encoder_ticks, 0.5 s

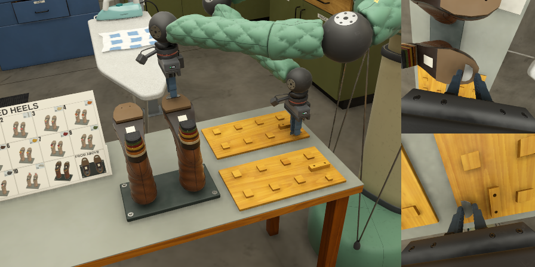R joints 50 47 -106 124 -141 73 -70, 399 -148 32, 0 0 -100, -34 -94 0, 21. L joints 73 -7 -84 61 -109 89 48, 814 -313 292, 0 0 -100, -34 -94 0, 29. Torso joints 884. Base. Camera 1377 656 886, -46 -68 -57, -80 60 -7
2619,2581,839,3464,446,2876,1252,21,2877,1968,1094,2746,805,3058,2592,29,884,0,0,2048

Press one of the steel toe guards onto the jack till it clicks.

2619,2581,839,3464,446,2876,1252,10,2875,1968,1092,2745,804,3055,2592,13,884,0,0,2048
